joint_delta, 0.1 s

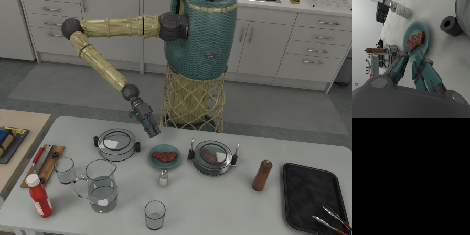R joints 67 92 86 133 38 17 128, 594 -354 87, 70 45 -55, -46 -31 -83, 16. Torso joints 570. Base. Camera 1621 -478 1071, -74 16 -65, 16 99 7

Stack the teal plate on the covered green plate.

R494480472468440475545500 B500500500
